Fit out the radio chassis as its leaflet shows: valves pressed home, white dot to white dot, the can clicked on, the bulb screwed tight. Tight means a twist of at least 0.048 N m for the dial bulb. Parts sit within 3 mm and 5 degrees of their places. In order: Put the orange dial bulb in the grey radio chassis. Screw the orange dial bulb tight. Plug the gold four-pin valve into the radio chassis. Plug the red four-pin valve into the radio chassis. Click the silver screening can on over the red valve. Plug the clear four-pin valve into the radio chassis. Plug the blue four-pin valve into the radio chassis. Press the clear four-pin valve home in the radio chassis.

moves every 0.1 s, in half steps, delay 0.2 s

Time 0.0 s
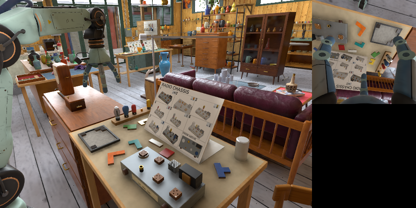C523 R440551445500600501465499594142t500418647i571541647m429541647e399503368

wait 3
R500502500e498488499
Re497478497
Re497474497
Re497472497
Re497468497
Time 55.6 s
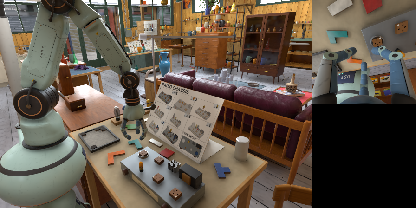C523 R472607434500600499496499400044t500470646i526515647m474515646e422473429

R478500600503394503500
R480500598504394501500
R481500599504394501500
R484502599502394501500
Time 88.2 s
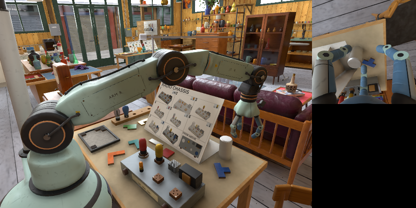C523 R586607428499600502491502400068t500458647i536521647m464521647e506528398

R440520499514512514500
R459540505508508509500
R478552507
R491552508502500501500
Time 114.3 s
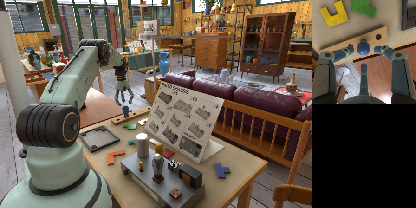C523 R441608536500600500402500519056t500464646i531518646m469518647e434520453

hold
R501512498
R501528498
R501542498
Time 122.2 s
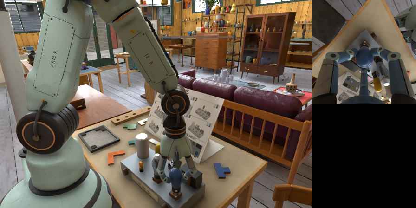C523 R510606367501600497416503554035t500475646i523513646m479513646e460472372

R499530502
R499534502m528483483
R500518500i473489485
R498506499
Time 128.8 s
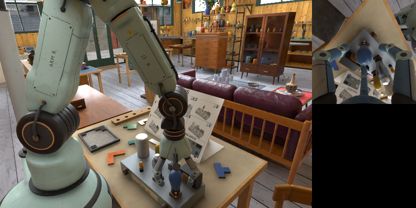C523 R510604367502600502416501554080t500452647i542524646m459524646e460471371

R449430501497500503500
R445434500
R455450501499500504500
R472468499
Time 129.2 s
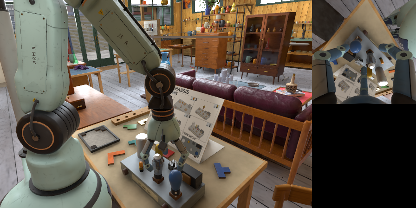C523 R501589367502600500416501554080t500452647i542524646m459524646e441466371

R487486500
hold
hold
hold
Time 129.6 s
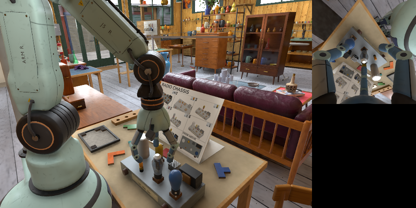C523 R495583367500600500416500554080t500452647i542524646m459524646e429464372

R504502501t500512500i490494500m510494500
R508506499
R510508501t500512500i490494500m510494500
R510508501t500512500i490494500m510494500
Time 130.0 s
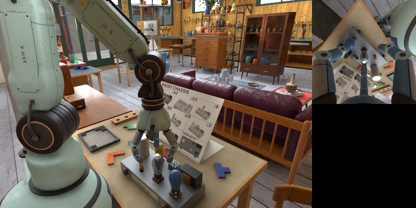C523 R496584367500600500416500554070t500458647i538522647m463522647e429464372

R508508499t500512500i490494500m510494500
R508510499t500512500i490494500m510494500
R513512500t500512500i489494500m510494500
R518516500t500505500i491495500m509495500
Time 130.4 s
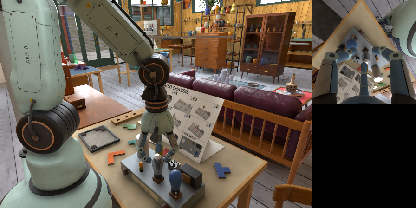C523 R498586367500600500416500554041t500473647i526514647m475515647e433465372

R521518500t500504500i495497500m505497500
R521518500t500502499i498499499m502499499
R520516501t500508497i493496496m506496496
R518516500t500502499i497498499m503498499
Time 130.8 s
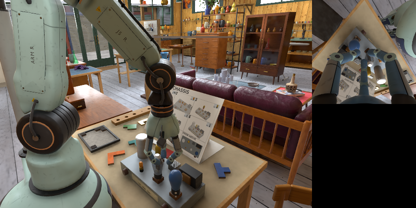C523 R502589367500600500416500554022t500482647i517509647m484510647e439465372

R518516500t500504499i493496498m507496498
R516514500t500505497i492495496m509495496
R513514500t500497502i503502502m497502502
R513514500t500495502
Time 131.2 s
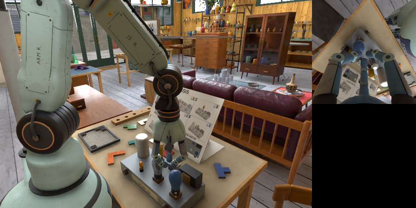C523 R506593367500600500416500554010t500487645i511506644m489506644e445467371

R516514500500502500500
R514514499
R508512499
R503508500
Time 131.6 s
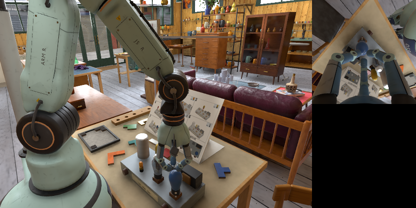C523 R509596367499600500417499555017t500483646i514508647m486508646e450468371

R502506501
R500508500
R500508500
R501508498
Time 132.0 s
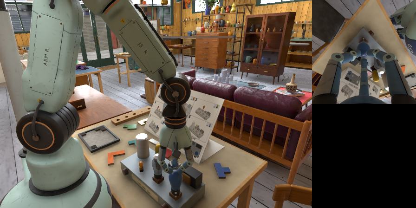C523 R510598368499600500417499555018t500483646i515508647m485509647e453469371

R500514500
R500520500
R500522500
R500522500
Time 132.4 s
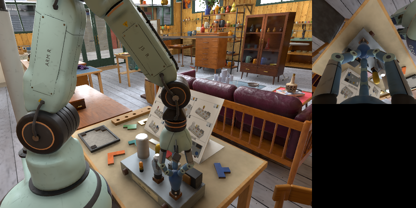C523 R510600367499600500417499555019t500483646i515508647m485509647e455470371

R500518500m502499500
R500514500i497498499m503497499
Rt500503499i493495497m507495497
Rt500504499i491494496m509494496
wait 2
R500520500
R500524500
hold
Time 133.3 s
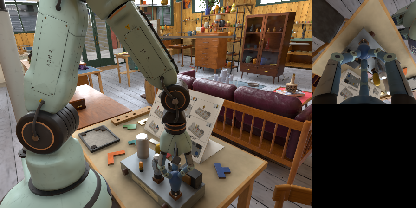C523 R510602367500600500417500555022t500483646i517510647m483511647e457470371

R500524500
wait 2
R500510500
R500496500
R500478500
R499462502t500504498
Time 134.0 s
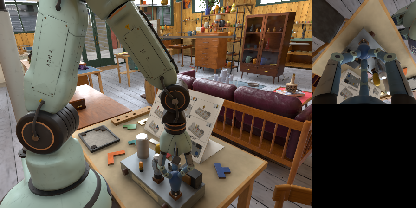C523 R510602367500600500417500555022t500483646i517510647m483511647e457470371

R490448512t500503499i495497498m505497498
R477442530t500503499i496498499m504498499
R459460552t500500502i501501503m499500503
R446486567t500500502
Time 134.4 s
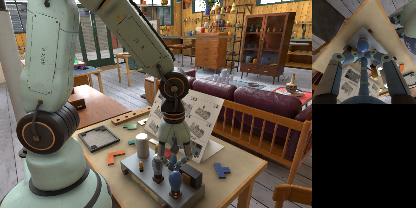C523 R508593369500600500417500555004t500488644i508504643m492505643e450468372

R450508565500500500500t500500501i499500500m500499500
R459520552t500510495i486492492m514492492
R476530532t500503499i496498498m505498498
R490534512t500507497i491495495m509495495
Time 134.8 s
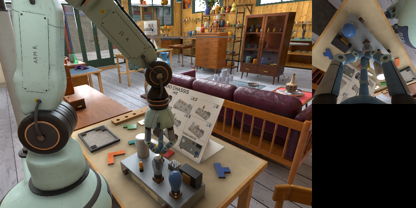C523 R498590383500600499417501555004t500489646i508505645m492504645e438465373

R499534502t500509495i487493492m513494492
R500530500t500498502i504503502m497503502
R500526500
R498530499
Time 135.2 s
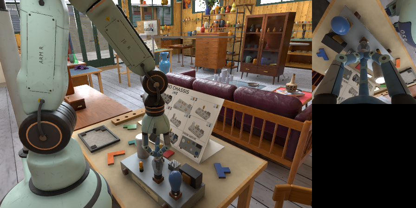C523 R496597385500600500417500555000t500492645i505502644m494502644e442466375

R500530500i504504504m495504504
Rt500502499i502503503m497502503
Rt500505498i498501501m501500501
hold
Rt500505498
hold
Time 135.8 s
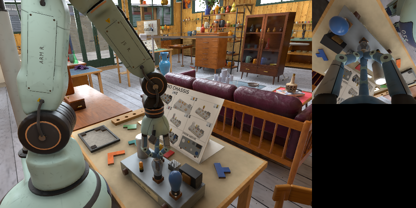C523 R496598385500600500417500555000t500490646i507503642m495502642e443466375

R502524501t500504498
R502510501t500498499i504503503m496503503
R502492501t500487501i513509505m486509505
R502476501t500484500i519512504m480512504
R500464497t500483501i516510502m482510502
R499454486i510506501
R500452469
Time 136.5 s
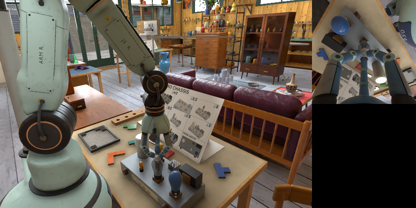C523 R496596385500600500417500555023t500480646i517509646m484509646e441466375

R500460442
R498472422
R496484434499498502500
R498492453
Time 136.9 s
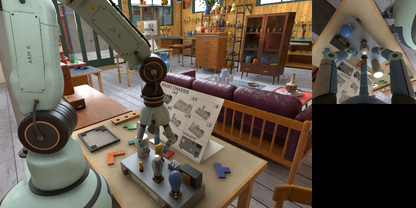C523 R496586378500600500417500555045t500470647i526515647m473515646e431465372

R500496479
R501498493
hold
hold
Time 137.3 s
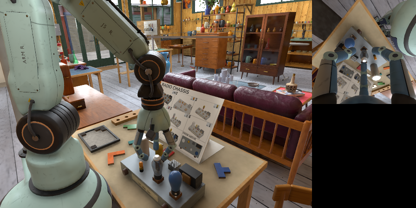C523 R495583368500600500416500554045t500470647i526515647m473515646e429464372

hold
hold
hold
hold
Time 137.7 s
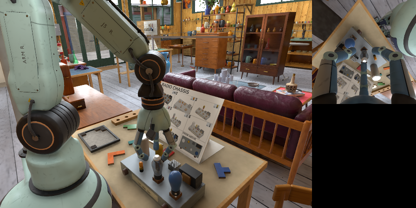C523 R495583367500600500416500554045t500470647i526515647m473515646e429464372

hold
hold
hold
hold
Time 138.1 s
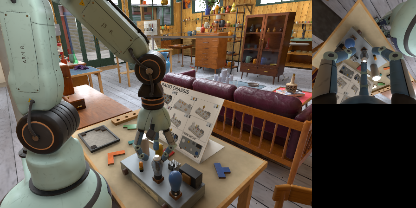C523 R495583367500600500416500554045t500470647i526515647m473515646e429464372

hold
hold
hold
hold
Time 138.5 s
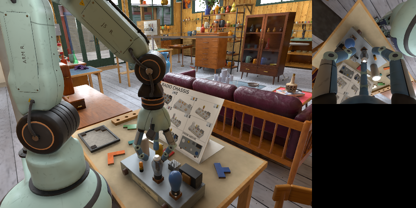C523 R495583367500600500416500554045t500470647i526515647m473515646e429464372

done
